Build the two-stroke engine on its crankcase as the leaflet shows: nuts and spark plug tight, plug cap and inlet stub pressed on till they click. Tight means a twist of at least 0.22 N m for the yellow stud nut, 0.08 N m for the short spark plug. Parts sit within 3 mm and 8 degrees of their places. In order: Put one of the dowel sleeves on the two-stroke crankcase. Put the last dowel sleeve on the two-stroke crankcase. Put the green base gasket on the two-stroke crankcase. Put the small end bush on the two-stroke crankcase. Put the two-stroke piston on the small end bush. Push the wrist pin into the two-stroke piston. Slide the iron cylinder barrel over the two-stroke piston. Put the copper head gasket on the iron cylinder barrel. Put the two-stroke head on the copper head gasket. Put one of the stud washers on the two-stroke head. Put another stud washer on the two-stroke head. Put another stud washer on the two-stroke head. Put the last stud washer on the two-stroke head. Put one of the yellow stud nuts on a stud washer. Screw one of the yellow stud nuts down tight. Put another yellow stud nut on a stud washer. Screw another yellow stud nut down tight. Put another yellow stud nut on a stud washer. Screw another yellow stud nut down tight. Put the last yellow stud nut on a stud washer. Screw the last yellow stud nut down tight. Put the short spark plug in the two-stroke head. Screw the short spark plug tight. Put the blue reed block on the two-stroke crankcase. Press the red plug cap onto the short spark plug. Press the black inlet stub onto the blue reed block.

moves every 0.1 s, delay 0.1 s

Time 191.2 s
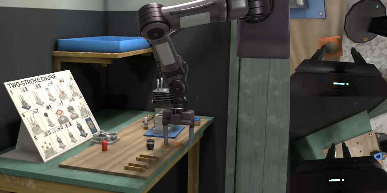C509 R530583773519595523579500438022e579474755 L531610643501600500593499464084e506496588

hold
hold
hold
hold
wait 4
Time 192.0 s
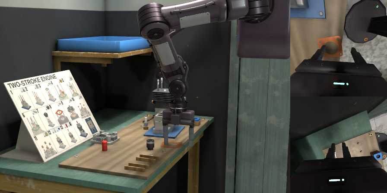C509 R530583773519595523579500438022e579474755 L531610643501600500593499464084e506496588

hold
hold
hold
hold
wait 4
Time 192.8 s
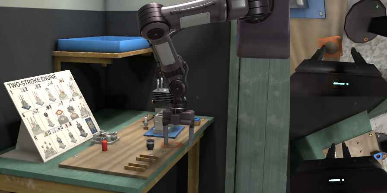C509 R530583773519595523579500438022e579474755 L531610643501600500593499464084e506496588

hold
hold
hold
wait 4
L500493499500500499500
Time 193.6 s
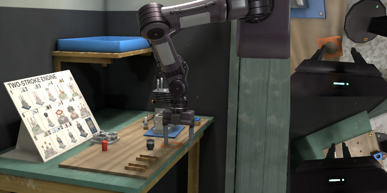C509 R530583773519595523579500438022e579474755 L531610643501600500593499464084e506496588

L498484499500498500500
L492479501500493500500
L489480503500488500500
L489484504500487500500
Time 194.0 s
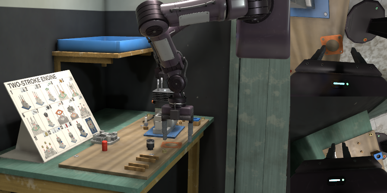C509 R530583773519595523579500438022e579474756 L529605643501600500595499469084e506493586

L491491503500489500500
L493502502500493500500
L497510500500497500500
L500510500
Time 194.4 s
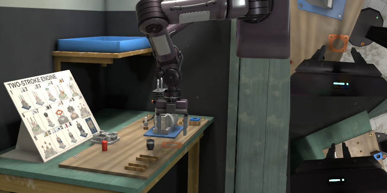C509 R530583773519595523579500438022e579474756 L524601645501600500599499485084e506492585

L501507499
L501504499
L501502499
hold
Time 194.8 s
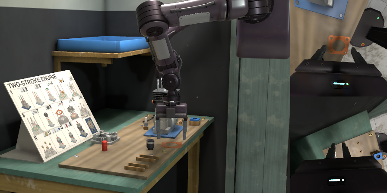C509 R530583773519595523579500438022e579474756 L524605645501600500599499485084e506494586

hold
hold
L501505499
L501511499500500501500
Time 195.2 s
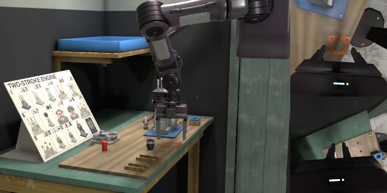C509 R530583773519595523579500438022e579474756 L524605645501600500599499485084e506494586

L501512499
L500509499
L500507499
L501505499
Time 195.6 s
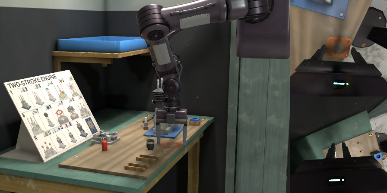C509 R530583773519595523579500438022e579474756 L524610645500600500599500485084e507497587

hold
L501502499
hold
L501502499500500499492
hold
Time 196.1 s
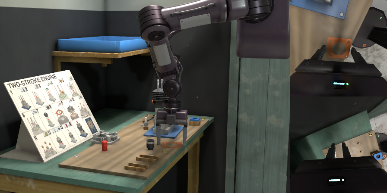C509 R530583773519595523579500438022e579474755 L524611645500600500599500485084e507497588

hold
hold
hold
hold
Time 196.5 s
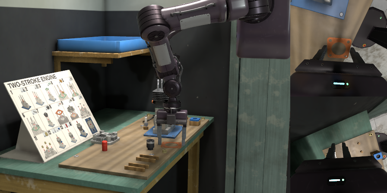C509 R530583773519595523579500438022e579474755 L524611645500600500599500485077e507497588

hold
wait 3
L501503499
hold
L501504499500503499500
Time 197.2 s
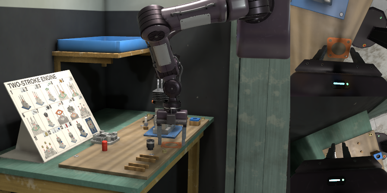C509 R530583773518595523579500438022e579474755 L524611645499600500599501485077e507497588

L501504499500508499500
L501503499500510499500
L501503499499510498500
L502503499499510498500
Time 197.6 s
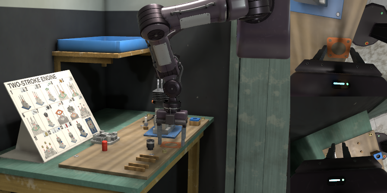C509 R530583773519595523579500438022e579474755 L524611645499600500597501474077e507497588

L503503497500509498500
L506503495499505498500
L509502494499502497500
L512502494
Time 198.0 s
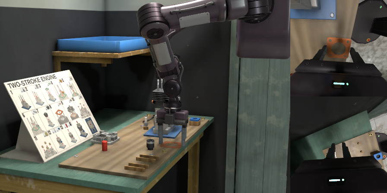C509 R530583773519595523579500438022e579474755 L525610645500600500593500465076e506496589

L512502494499500498500
L512502494
L510502495
L506502496
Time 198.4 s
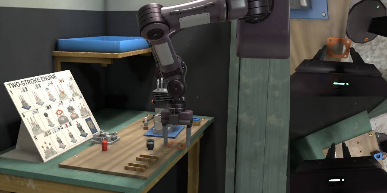C509 R530583773519595523579500438022e579474755 L530610644501600500593499464076e507496588

hold
hold
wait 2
L502502497499500499508
hold
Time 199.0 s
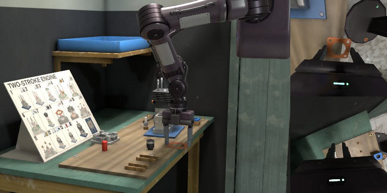C509 R530583773519595523579500438022e579474755 L530610643501600500593499464076e507496588

hold
hold
L498503499500500499500
hold
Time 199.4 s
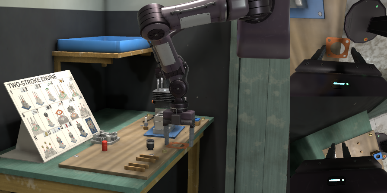C509 R531583773518596523579500438022e579474755 L531610643501600499593499464084e507496588

hold
hold
hold
hold
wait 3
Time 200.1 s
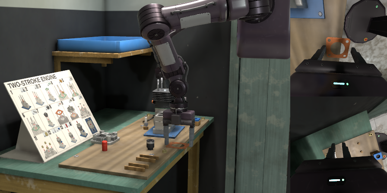C509 R531583773518596523579500438022e579474755 L531610643501600500593498464084e507496588

hold
hold
hold
hold
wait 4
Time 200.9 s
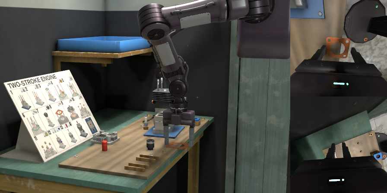C509 R530583773518596523579500438022e579474755 L531610643502600500593498464084e507496588

hold
hold
hold
hold
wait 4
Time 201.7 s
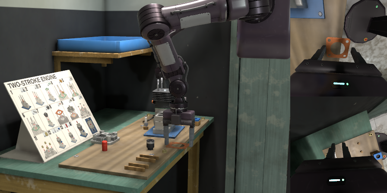C509 R530583773518596523579500438022e579474755 L531610643502600500593498464084e507496588

hold
hold
hold
hold
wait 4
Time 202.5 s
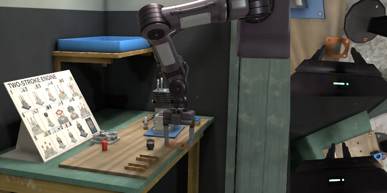C509 R530583773518596523579500438022e579474755 L531610643501600500593498464084e507496588

hold
hold
hold
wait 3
L498493499501496500500
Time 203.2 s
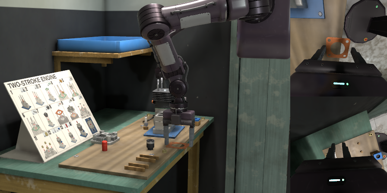C509 R530583773518596523579500438022e579474755 L531610643501600500593498464084e507496588

L498484499502491500500
L502484499504480499500
L506488499507470499500
L506492499508467500500e503504476
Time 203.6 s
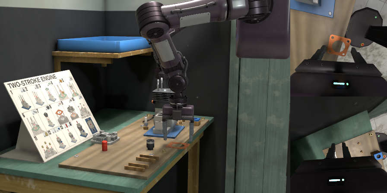C509 R530583773519595523579500438022e579474755 L531605643501600505599499486084e506495583

L504494499508466501503e504505479
L504495499507465501500
L504495499507466502500
L503495499507466504500
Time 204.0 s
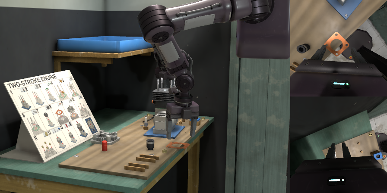C509 R530583773519595523579500438022e579474756 L533602643494599515592499539084e508498573

L503495498507466505500
L503495498506466505500
L502497497504466506500
L502502497503471506500
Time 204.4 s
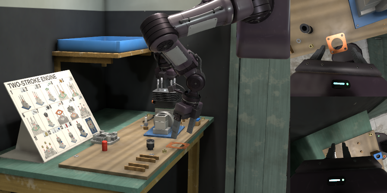C509 R530583772519595523579500438022e579474756 L534600642478596517560499580087e511504569

L501508498503478505500
L500510499502487503500
L500509499
L500506498
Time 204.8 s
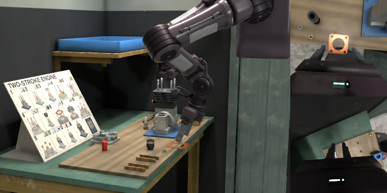C509 R530583773519596523579500438022e579474755 L534604642468594513535499594087e513512574

L500503499
hold
hold
hold
L500507499e500498503
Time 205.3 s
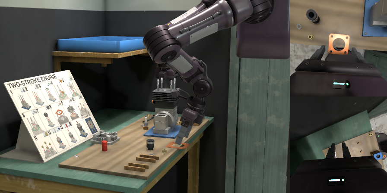C509 R530583773519595523579500438022e579474755 L533605642468594513536499593087e513512575

L500514500499500500500
L500513500
L500508499
L500504499
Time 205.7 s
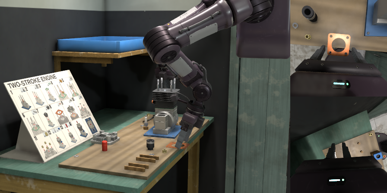C509 R530583773519595523579500438022e579474755 L533609642468594512536500593087e513513576

hold
hold
L500500499500500500497
hold
L500499499500500500496
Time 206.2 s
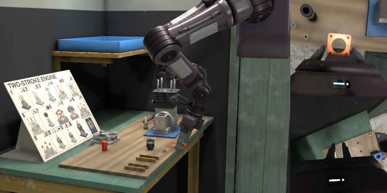C509 R530583773519595523579500438022e579474755 L533611642468594512536500593087e513513576

hold
hold
L501500499500500500497
hold
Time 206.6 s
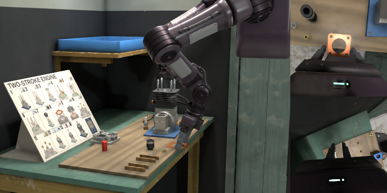C509 R530583773519595523579500438022e579474755 L533610642468594512536500593080e513513576

L501500499500500500497
hold
L501500499500500500497
hold
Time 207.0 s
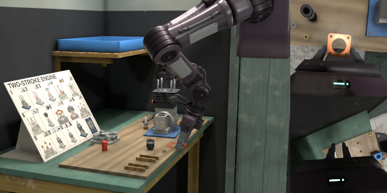C509 R530583773519595523579500438022e579474755 L533611642469594512535500593076e513513576

hold
hold
hold
hold
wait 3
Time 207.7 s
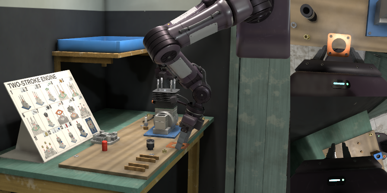C509 R530583773519595523579500438022e579474755 L533611642468594512535500594076e513513576

hold
hold
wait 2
L501494499
L500487500
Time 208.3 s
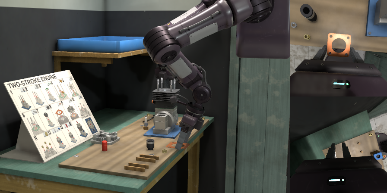C509 R530583773519595523579500438022e579474755 L533610642469594512536500593076e513513576

L499479501500501500500
L500472502500503500500
L498465510500510501500
L496460519500517501500
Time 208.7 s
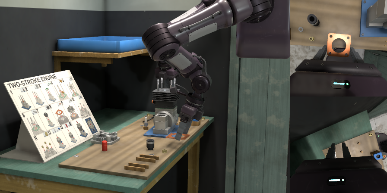C509 R530583773519595523579500438022e579474755 L533600643469594514540500592076e512511575

L494454525500522500500
L494450528500525500500e489466505
L493449529500527500500e490456508
L494449529500527500500e492455507
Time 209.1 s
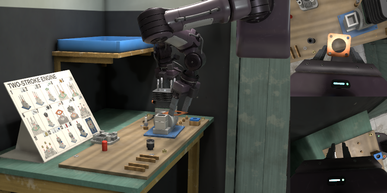C509 R530583773519595523579500438022e579474755 L530579655476594524569500572076e508499578

L495449528500527500500e495462503
L495450527500526500500
L494450527500526500500
L495452526500525499500
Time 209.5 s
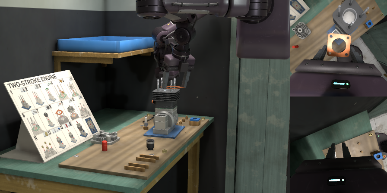C509 R530583773519595523579500438022e579474756 L527557668487594531593500538076e505481580

L495459524500523499500
L495469523500521500500e501478510
L495483524501520500500e503478516
L494496525501519500500
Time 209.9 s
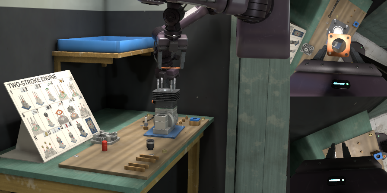C509 R530583773519595523579500438022e579474756 L524540679499594534600500503076e506471584

L494508525500517500500
L494516525500516500500
L495519521501514500500
L496518515501510500500
